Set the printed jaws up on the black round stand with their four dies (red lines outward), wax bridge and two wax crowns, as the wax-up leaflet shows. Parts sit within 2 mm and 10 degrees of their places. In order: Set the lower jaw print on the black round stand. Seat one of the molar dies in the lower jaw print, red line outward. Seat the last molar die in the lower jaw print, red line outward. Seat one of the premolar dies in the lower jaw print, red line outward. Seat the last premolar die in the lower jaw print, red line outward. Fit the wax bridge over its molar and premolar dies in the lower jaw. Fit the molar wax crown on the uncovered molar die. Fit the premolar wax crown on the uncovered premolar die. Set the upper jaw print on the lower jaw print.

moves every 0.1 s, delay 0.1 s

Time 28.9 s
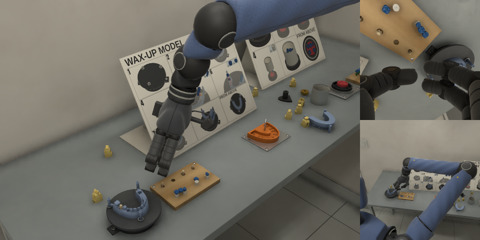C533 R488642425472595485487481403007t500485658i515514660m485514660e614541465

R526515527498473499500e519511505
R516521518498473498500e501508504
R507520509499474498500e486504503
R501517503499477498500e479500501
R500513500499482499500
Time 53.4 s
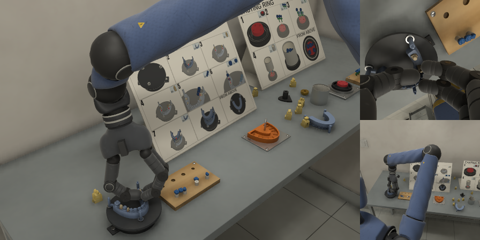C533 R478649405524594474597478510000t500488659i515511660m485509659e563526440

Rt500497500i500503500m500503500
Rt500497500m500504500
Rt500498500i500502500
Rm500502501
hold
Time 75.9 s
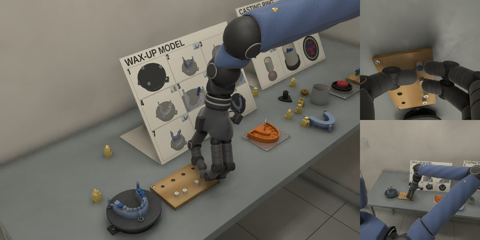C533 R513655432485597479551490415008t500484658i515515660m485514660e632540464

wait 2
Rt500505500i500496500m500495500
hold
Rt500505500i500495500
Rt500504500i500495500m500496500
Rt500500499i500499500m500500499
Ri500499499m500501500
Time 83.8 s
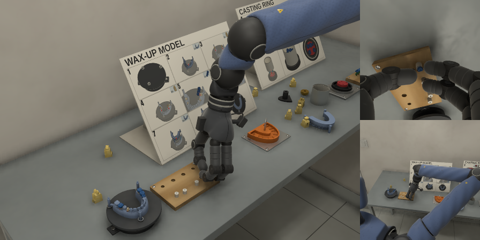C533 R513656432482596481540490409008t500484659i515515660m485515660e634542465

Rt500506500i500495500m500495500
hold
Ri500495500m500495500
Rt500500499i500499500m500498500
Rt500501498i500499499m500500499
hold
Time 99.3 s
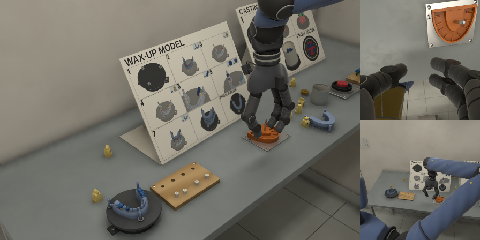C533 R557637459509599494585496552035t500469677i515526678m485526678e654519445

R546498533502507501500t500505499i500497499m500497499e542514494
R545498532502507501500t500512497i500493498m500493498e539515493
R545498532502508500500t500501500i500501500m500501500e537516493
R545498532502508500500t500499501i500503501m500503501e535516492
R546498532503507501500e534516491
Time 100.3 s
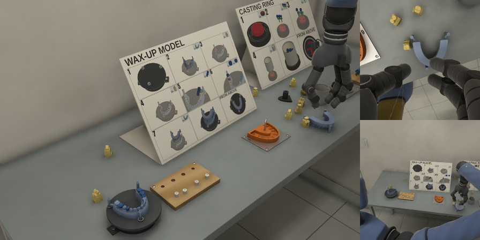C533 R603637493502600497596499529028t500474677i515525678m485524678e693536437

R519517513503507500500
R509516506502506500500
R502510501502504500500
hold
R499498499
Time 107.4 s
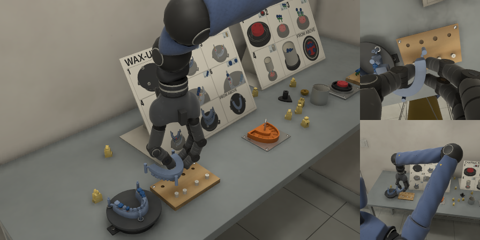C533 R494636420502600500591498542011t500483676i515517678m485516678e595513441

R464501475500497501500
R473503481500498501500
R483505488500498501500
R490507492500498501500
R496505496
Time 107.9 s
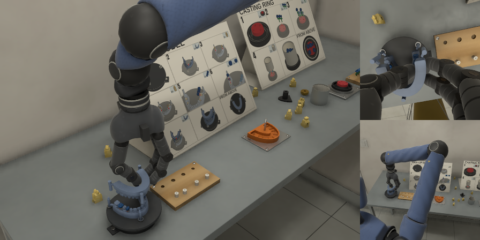C533 R477638409502600501589498546011t500483676i515517678m485516678e577514436

hold
R500499499
hold
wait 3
R500500499
hold
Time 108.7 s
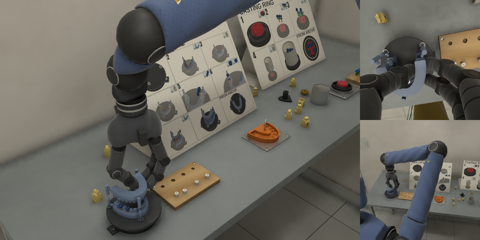C533 R476639408502600500588498547011t500483676i515517678m485516678e576515437

hold
hold
R499500498
R499501498500500501500
R499503499
R500504499
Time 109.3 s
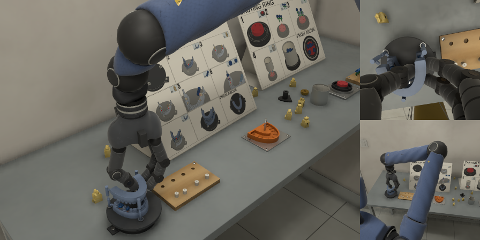C533 R476640408501600500588499547011t500483676i515517678m485516678e576515437

R500504499i500494498
R499503498
R499502498
R500502499
hold
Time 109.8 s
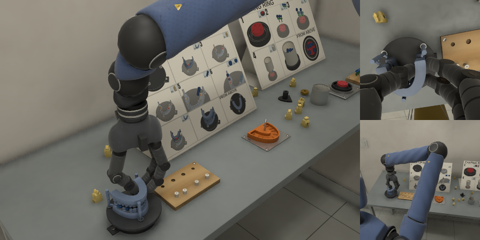C533 R476642408501600500588499547011t500483676i515516678m485516678e575517438

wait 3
Rt500503499i500497499m500497499
Rt500499500i500501500m500501500
Rt500498500i500502500m500502500
Rt500497500i500503500m500503500
Rt500496500i500504500m500504500
hold
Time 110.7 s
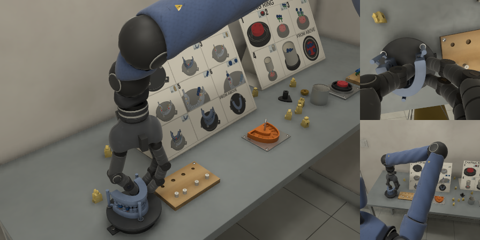C533 R476643408501600500588499547015t500481677i515518678m485518678e575517438

Rt500497500m500503500
hold
Ri500501500
hold
R499496498
R499492498e500495495
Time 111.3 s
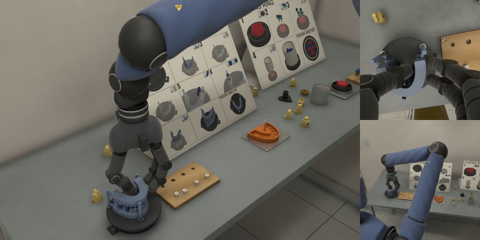C533 R476643408501600500588499547023t500477677i515522678m485522678e575517438

R500488499
R500484499
R500477499
R500470498
R503463494
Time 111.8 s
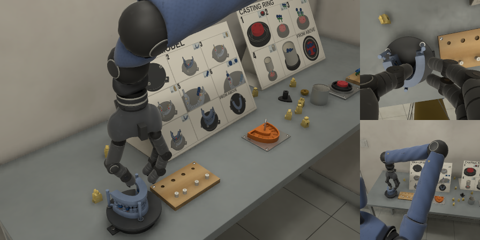C533 R476636408500600500588500547023t500477677i515522678m485522678e578513436

R508458488
R513461483
R518471479e518484488
R518483478
R515490481
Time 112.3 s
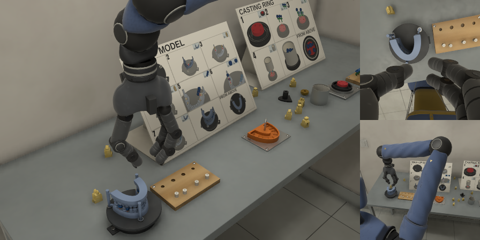C533 R482618402500600501588500547023t500476677i515522678m485522678e587504429

R510495487
hold
hold
hold
hold
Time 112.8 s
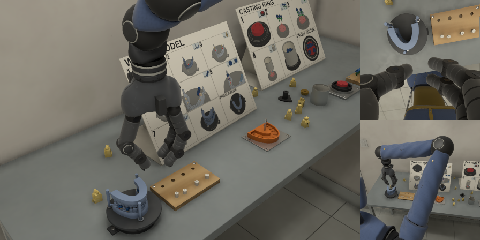C533 R486615397500600500588499547023t500476677i515522678m485522678e591502428

hold
hold
hold
hold
hold
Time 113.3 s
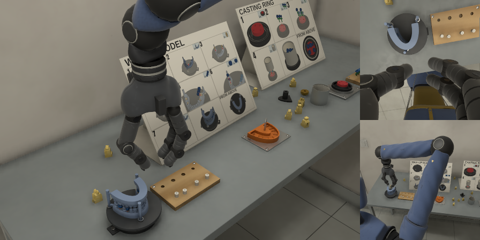C533 R486615397501600500588499547023t500476677i515522678m485522678e591502428

hold
hold
hold
hold
hold
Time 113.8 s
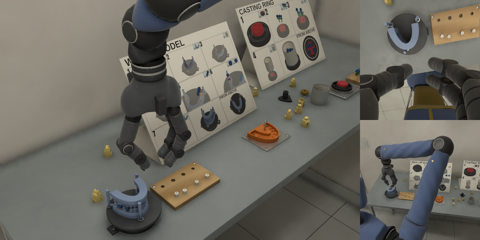C533 R486615397501600500588499547023t500476677i515522678m485522678e591502428

done
